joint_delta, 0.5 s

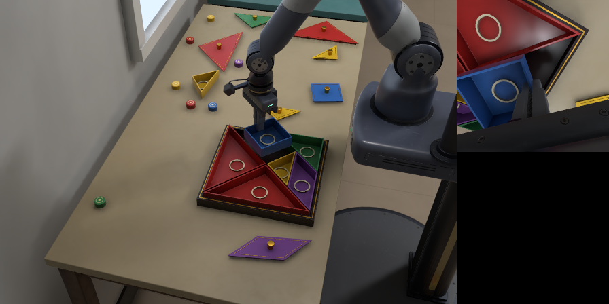R joints -12 45 105 2 30 -34, 428 83 87, -1 1 -100, 70 -71 -2, 3. Torso joints 582. Base. Camera 164 1215 1075, 22 -70 -68, -96 -28 -2

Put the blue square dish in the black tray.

R496500515508491476497 B500500500
